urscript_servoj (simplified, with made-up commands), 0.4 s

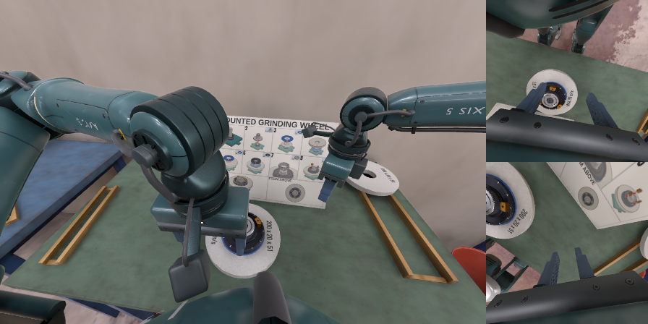R joints 123 39 -120 112 -69 76 4, 414 -162 190, 0 -1 -100, 86 -51 1, 30. L joints 104 29 -78 137 -69 93 -69, 238 74 228, 1 -1 -100, -1 100 -1, 77. Torso joints 414. Base. Camera 115 10 504, 78 9 -62, 12 -99 0
right: servoj([2.1530, 0.6827, -2.0874, 1.9504, -1.1998, 1.3178, 0.0674])
right: rq_move(184)
left: servoj([1.8131, 0.5074, -1.3611, 2.3986, -1.2021, 1.6270, -1.2029])
left: rq_move(76)
set_torso([0.414])
set_base([0.000, 0.000, 0.0000])

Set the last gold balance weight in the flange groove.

left: servoj([1.8126, 0.5056, -1.3611, 2.3975, -1.2009, 1.6273, -1.2022])
left: rq_move(47)
set_base([0.000, 0.000, 0.0005])
